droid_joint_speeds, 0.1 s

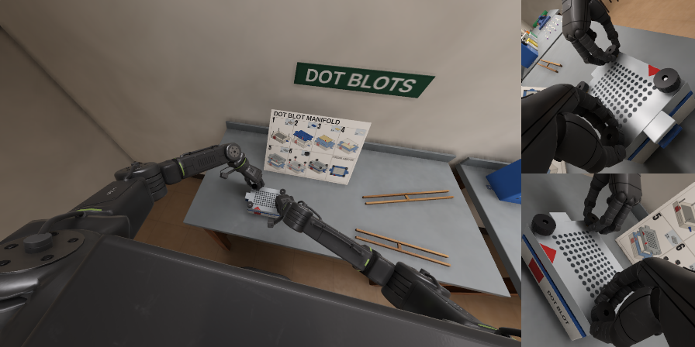R joints 22 25 -68 104 1 -64 51, 400 -1 78, -1 0 -100, 92 38 0, 17, tips 12 24 104, 21 52 105, 5 55 105, -8 33 49, -18 33 44. L joints 46 33 -72 69 97 -58 -81, 484 129 77, 1 0 -100, 14 99 0, 18, tips 13 -26 104, 20 -57 105, 5 -57 105, -8 -34 49, -18 -34 44. Torso joints 870. Base. Camera 122 16 748, 54 12 -83, 22 -98 0

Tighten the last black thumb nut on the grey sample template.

[-0.05, -0.08, 0.04, -0.01, -0.11, -0.16, 0.13, 0.97, 0.000, 0.000, 0.000, 0.000, 0.000, 0.000, 0.000, 0.000, 0.000, 0.001, 0.009, -0.016, -0.004, 0.011, -0.006, 0.02, -0.07, 0.02, -0.11, 0.00, -0.16, -0.19, 0.96, 0.000, 0.000, 0.000, 0.000, 0.000, 0.000, 0.000, 0.000, 0.000, 0.000, 0.000, 0.000, 0.000, 0.000, 0.000, 0.000, 0.000, 0.000, 0.00]
